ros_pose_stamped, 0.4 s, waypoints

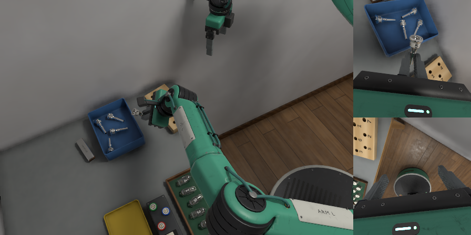R 678 -163 231, 1 5 -100, -1 -100 -5, 110. L 802 149 123, 67 4 -74, 31 -92 24, 10. Camera 427 544 921, 29 -45 -84, -89 -45 -7
right_pose: {position: {x: 0.6781, y: -0.1632, z: 0.2309}, orientation: {x: -1.000, y: 0.005, z: -0.003, w: 0.023}}
right_gripper: {position: 0.1100}
left_pose: {position: {x: 0.8023, y: 0.1495, z: 0.1235}, orientation: {x: 0.913, y: 0.192, z: 0.357, w: 0.054}}
left_gripper: {position: 0.0097}

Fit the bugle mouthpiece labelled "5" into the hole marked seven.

right_pose: {position: {x: 0.7047, y: -0.0898, z: 0.2265}, orientation: {x: -0.997, y: 0.013, z: -0.016, w: 0.069}}
right_gripper: {position: 0.0940}
left_pose: {position: {x: 0.7820, y: 0.1284, z: 0.1226}, orientation: {x: 0.906, y: 0.048, z: 0.418, w: 0.048}}
left_gripper: {position: 0.0000}
